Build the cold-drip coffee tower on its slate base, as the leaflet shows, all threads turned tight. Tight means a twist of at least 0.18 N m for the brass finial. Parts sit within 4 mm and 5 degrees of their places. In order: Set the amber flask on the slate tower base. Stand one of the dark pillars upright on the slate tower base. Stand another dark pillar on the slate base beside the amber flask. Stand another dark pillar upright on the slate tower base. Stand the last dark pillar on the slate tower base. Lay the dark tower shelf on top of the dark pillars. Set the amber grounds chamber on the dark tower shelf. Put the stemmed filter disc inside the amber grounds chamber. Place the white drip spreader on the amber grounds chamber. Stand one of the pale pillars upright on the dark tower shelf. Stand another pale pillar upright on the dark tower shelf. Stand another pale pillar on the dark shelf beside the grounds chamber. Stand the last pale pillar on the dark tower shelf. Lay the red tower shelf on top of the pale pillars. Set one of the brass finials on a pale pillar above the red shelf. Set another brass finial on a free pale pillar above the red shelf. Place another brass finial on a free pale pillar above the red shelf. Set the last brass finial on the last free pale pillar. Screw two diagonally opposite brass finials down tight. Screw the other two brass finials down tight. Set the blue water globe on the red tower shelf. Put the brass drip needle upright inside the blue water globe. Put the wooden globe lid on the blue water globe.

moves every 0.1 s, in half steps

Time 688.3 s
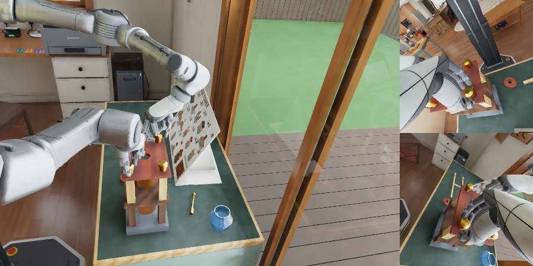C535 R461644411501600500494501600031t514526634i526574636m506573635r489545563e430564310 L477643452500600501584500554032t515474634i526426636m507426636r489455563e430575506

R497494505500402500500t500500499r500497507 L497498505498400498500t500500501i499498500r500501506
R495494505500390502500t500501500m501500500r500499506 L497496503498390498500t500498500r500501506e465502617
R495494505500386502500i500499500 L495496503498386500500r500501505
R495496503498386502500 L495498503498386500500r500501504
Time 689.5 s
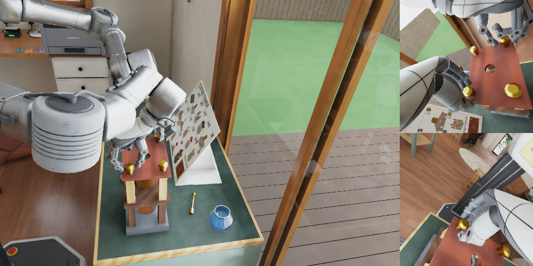C535 R461643412500600500402500479030t515527634i525574635m507574635r489544571e452568346 L477643452500600500433500574031t515473634i525426636m507426636r489456571e412584545

hold
Li500502500m500501500
R498498500t501504500i500496500m500496500 Lt501496500i500505500m500505500
R498498500 Lt501495500i500506500m500506500
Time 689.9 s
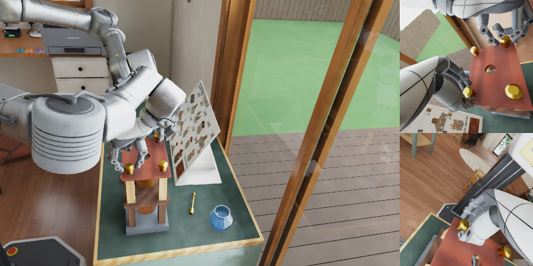C535 R461643412500600500402500479026t515529634i525572635m507572635r489544571e452568346 L477643452500600500433500574026t515471634i525429636m507429636r489456571e412585545

R497498497t501504500i500495500m500495500 Li500506500m500506500
Rt501504500i500495500m500495500 Lt500501500i500507500m500506500
Rt500499500i500495500m500495500 Lt500494498i500504498m500503498
Rt500502500i500499500m500499500 L498500500t502483495i499507497m499506496r500500497
